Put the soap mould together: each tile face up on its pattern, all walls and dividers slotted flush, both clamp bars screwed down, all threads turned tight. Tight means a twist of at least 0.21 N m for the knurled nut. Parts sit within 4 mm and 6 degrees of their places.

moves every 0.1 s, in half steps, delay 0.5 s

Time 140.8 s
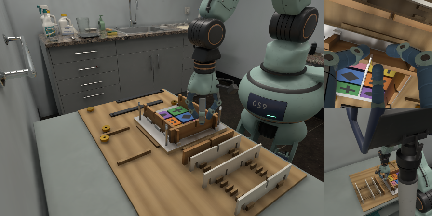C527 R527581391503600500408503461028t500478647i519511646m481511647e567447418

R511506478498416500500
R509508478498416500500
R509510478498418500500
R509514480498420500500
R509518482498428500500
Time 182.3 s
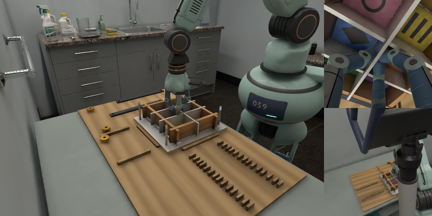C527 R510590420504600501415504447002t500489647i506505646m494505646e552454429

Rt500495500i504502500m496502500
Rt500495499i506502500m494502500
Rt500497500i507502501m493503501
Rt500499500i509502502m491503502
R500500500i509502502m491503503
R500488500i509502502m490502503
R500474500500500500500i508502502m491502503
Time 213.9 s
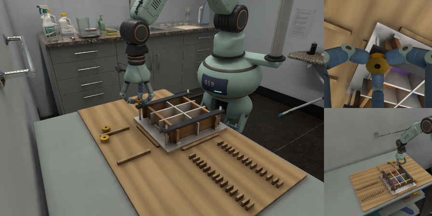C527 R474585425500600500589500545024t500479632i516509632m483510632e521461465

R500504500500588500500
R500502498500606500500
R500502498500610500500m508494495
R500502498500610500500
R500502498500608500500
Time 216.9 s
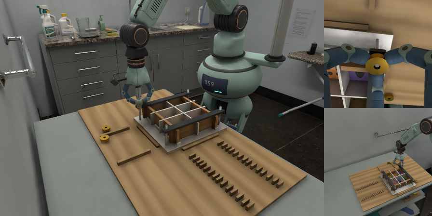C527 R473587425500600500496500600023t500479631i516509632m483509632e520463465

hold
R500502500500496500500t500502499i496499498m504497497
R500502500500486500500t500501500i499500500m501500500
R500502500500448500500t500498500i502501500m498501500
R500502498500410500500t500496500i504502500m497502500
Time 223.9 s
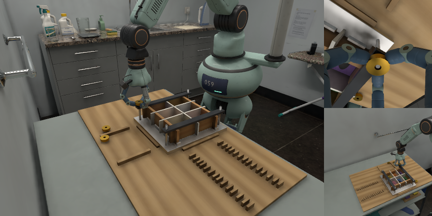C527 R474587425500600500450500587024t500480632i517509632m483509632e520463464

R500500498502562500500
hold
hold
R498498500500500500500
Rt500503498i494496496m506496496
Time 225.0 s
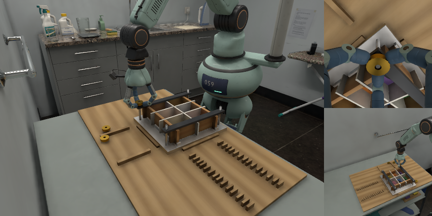C527 R474587425500600500562500579024t500480632i517509632m483510632e520463464

R500500500500390500500i502501500m498501500
R500500500500392498500
R500500500500390498500
R500500500500388500500
R500500500500388500500
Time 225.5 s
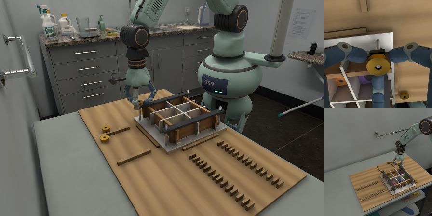C527 R474587425499600500498500600035t500474632i522512633m478513632e520463464

R500500500500388500500
R500500502500390498500
R500500502500390498500
R500500500500390500500
R500500500500392500500
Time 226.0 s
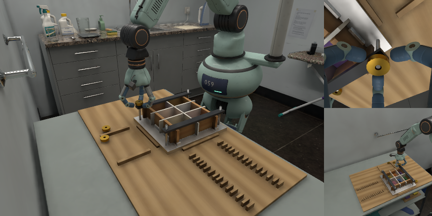C527 R474587425499600500412499548037t500474633i523513633m477513633e520463464

R500498500500390500500
R500500500500390500500
R500500500500388498500
R500500500500388498500
R500500500500388500500
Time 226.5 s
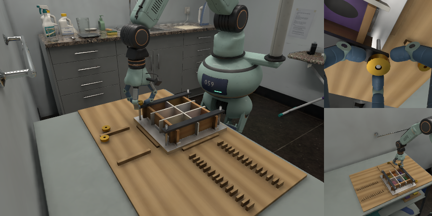C527 R474587425499600500414499449037t500474633i523513633m477513632e520463464

R500500500500388500500
R500498500500392500500
R500500500500390500500
R500500500500388500500
R500500500500390500500
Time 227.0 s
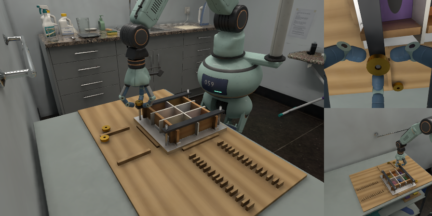C527 R474587425500600500502500400037t500474633i523513633m477513632e520463465

R500500500500388500500
R500500500500390500500
R500500500500390500500
R500498500500398500500
R500500500500438500500
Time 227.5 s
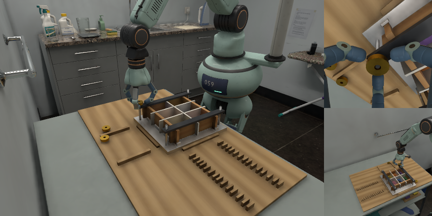C527 R474587425500600500587500451037t500474633i523513633m477513633e520463465

R500500500500478500500
hold
hold
R500500500500504500500t500506500i496498500m504498500
R500500500500506500500
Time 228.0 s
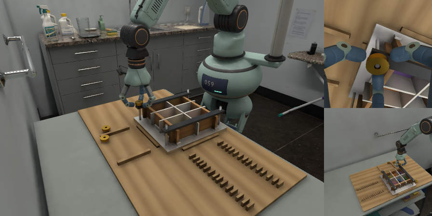C527 R474587425499600500589500545037t500474633i523513633m477513633e521463465

R500500500500508500500i496498500m504498500
R500500500500514500500t500500499i496498500m504497500
R500500500500524500500t500498500i496498500m504497500
R500500500500538500500i496498500m504497500
R500500500500568500500t500501500i498499499m502499499
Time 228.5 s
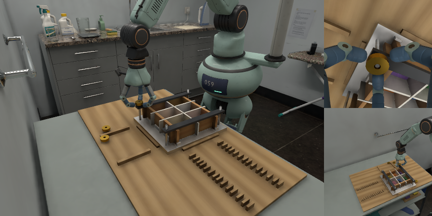C527 R474587425499600500588500548033t500477633i522512633m479512633e521463465

R498500500500594500500t500504498i495497496m505497496
R498500500500604500500t500507496i492496494m508494494
R498500500500608500500m508493494
R498500500500606500500
R498500500500606500500
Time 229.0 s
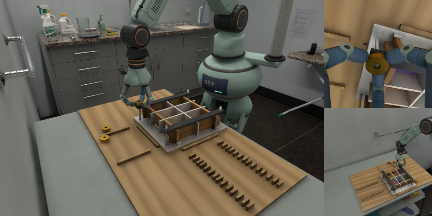C527 R474587425500600500597500523026t500477633i517510633m483511633e521463465

R498498500500606500500
R500498502500606500500
R500500502500608500500
R500500502500606500500
R500498502500606500500
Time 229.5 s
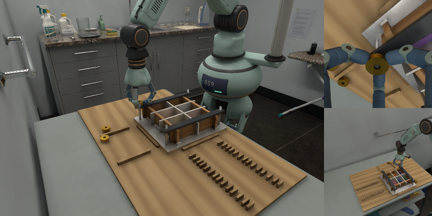C527 R474587425500600500573500431023t500479631i516510632m484511632e520463464

R500498502500606500500
R500500502500606500500
R502500502500606500500
R502498502500608500500
R502498502500606500500
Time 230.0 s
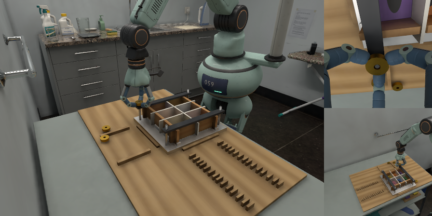C527 R474587425500600500481500402023t500479631i516510632m484511632e520463464

R502500502500608500500
R502500502500608500500
R502498502500606500500
R502500500500604500500
R502500500500608500500
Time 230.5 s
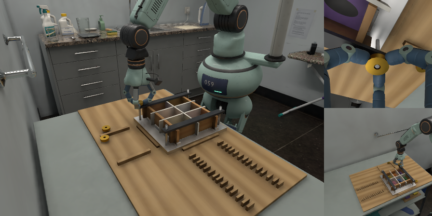C527 R473587425499600500407499464023t500479631i516510632m484511632e520463464

R502498500500608500500
R502498500500608500500
R502500498500606502500
R502500498500606502500
R502498498500606500500
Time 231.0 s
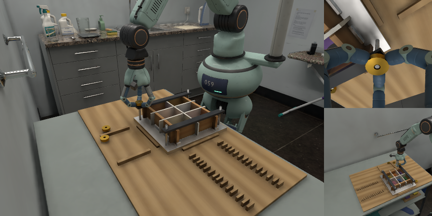C527 R473587425500600500419500559023t500479631i516510631m484511632e520463464

R500498498500608500500
R500500498500600500500
R500500498500560500500
R500498498500522500500
hold
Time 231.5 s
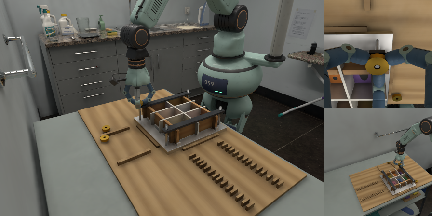C527 R474588425499600500508500600023t500479631i516510631m484511632e520463465

hold
R500500498500496500500t500503498i495497497m505495496
R500500498500486500500t500501499i498499499m502498499
R500498498500448500500t500499500i501500500m499501500
R498498498500410500500t500497500i503501500m497502500
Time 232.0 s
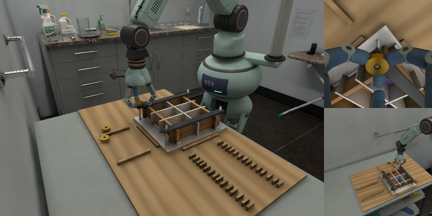C527 R474587425500600500562500579023t500479631i516510631m484511632e520463465

R498500500500390500500t500495500i504502500m496503500
R500500500500388500500
R500500500500390500500t500498500i503501500m497502500
R500500500500390500500m498500500
R500500500500392500500t500500501m498500500
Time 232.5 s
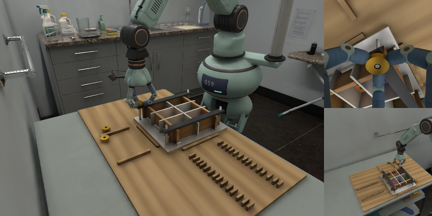C527 R474587425500600500539500592026t500478632i517511632m483511632e520463465

R500500500500388500500i501501500
R500500500500390500500
R500500500500388500500
R500500500500392500500
R500500500500392500500
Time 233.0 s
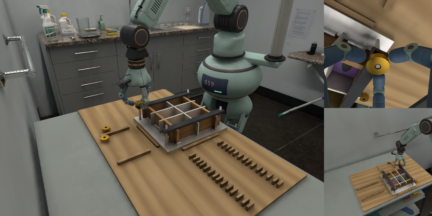C527 R473587425500600500440500580035t500474632i522513632m479514632e520463464

R500500498500392498500
R500500498500390498500
R500500500500388500500
R500500502500392500500
R500498500500392500500
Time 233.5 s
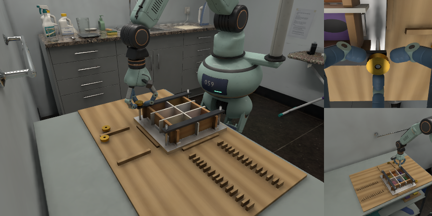C527 R474587425499600500401499488036t500474633i522514632m478514632e520463464

R500500500500390500500
R500500500500390500500
R500500500500390500500
R500500500500388500500
R500500500500390500500
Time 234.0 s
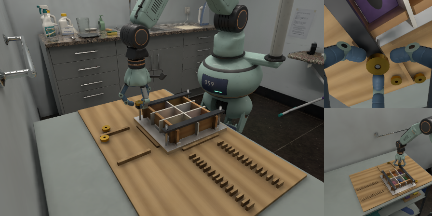C527 R474587425500600500461500408036t500474633i522514632m478514632e520463464

R500500500500392500500
R500498500500388500500
R500500500500390500500
R500500500500388500500
R500500500500392500500
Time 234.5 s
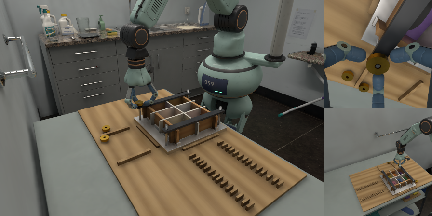C527 R474587425500600500560500420036t500474633i522514632m478514632e520463464

R500500500500398500500
R500500500500436500500
hold
R500500500500496500500
R500500500500500500500
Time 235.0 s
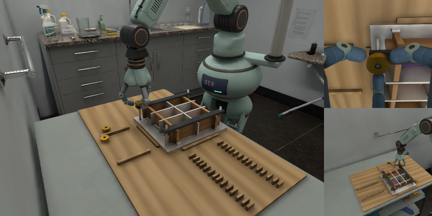C527 R474587425500600500599500512036t500474633i522514632m478514632e520463464

Rt500505500i497497500m504497500
R500500500500502500500
R500500500500506500500t500505500i496497500
R500500500500510500500t500503500i496498500m504497500
R500500500500514500500t500503500i500500501m504498500
